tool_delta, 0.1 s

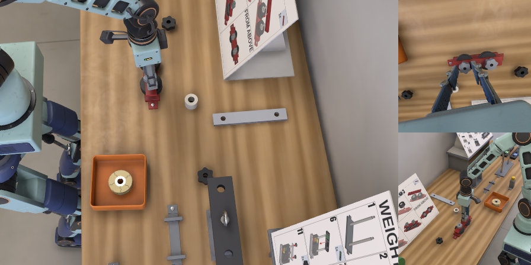R -113 1109 628, 1 100 -1, -24 1 97, 39. Base. Camera 1183, 1 92 39, 100 -1 0

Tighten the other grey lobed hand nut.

R500500500500500500484 B500500500
